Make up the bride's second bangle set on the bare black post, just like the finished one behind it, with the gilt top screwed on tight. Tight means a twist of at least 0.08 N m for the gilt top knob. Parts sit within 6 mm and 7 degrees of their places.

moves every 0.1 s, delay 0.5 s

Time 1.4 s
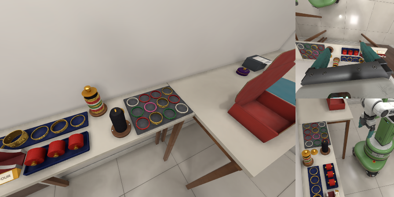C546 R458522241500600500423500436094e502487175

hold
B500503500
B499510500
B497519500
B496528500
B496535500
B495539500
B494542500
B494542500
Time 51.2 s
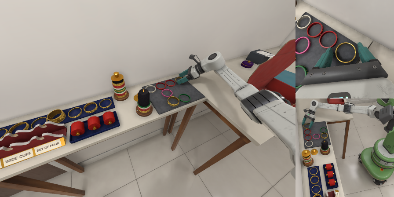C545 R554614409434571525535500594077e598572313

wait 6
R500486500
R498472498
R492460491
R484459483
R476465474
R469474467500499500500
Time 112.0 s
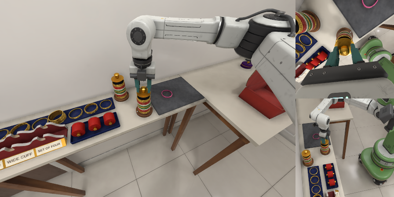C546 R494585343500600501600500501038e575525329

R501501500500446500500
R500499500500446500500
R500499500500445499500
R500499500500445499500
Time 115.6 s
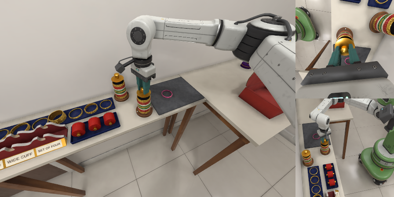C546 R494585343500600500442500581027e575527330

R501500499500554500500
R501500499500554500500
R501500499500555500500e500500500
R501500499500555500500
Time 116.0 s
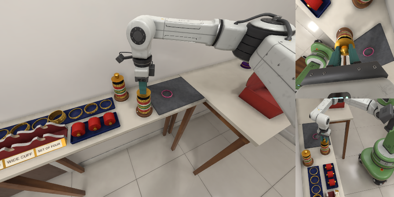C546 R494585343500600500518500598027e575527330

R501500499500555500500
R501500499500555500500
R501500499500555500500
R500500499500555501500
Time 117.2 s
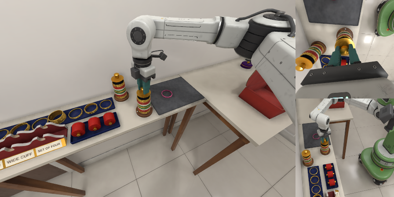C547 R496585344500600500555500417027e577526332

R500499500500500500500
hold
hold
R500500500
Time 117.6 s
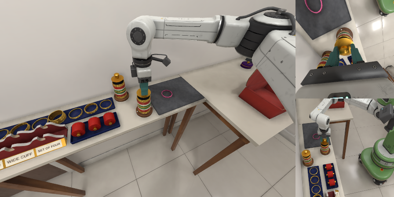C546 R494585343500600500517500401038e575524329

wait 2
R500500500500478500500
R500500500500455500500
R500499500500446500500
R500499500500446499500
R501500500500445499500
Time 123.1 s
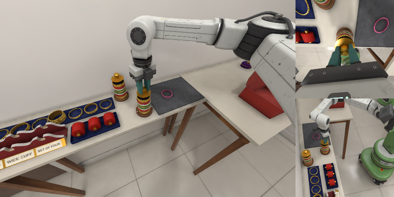C546 R494585343500600500582500558027e575527330

R501500500501556501500
R501500500501553500500
R501500500500535500500
R500499499500514501504
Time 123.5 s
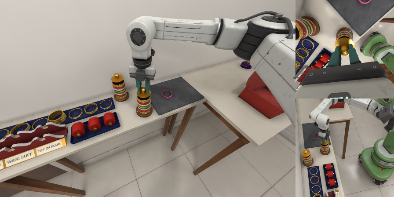C546 R494585343500600500595500469027e575526330

hold
R500499499500501500500
R500499499500501500504
hold
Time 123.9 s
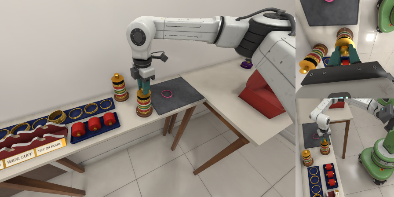C546 R494585344500600500548500412028e575525329

hold
R500499499500500500523
R500498499
R500488499
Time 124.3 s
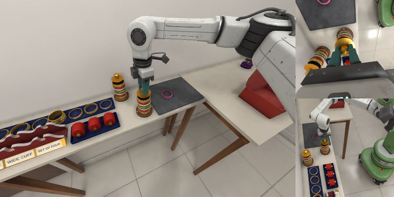C546 R494585343500600500542500409027e575525329

R503476499500500500529
R514470499
R527471499500500500521e523489492
R538479499e534493488
R543488498499500500507
R538493498
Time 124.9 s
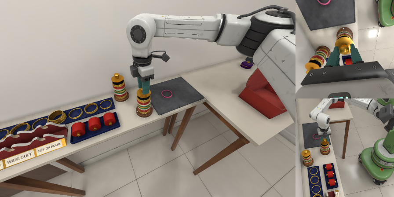C546 R494582343500600500542500409040e575524329

R529495499500500499500
R515498499
R505499499
hold
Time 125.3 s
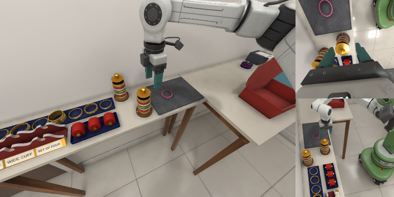C547 R508572343500600500544501410069e587519328

hold
hold
hold
hold
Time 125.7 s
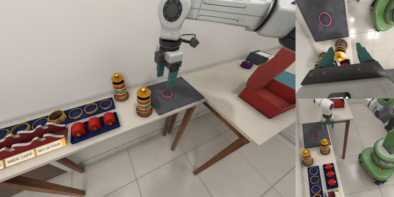C546 R516570342500600500542500409069e595517321

hold
hold
hold
hold
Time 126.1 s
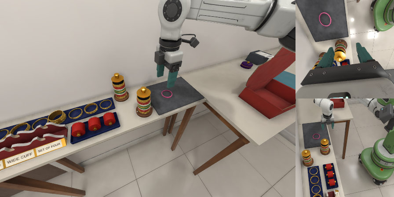C546 R516570342500600500542500409069e595517321

hold
hold
hold
hold
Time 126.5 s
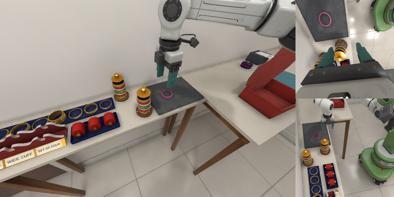C546 R516570342500600500542500409069e595517321

done
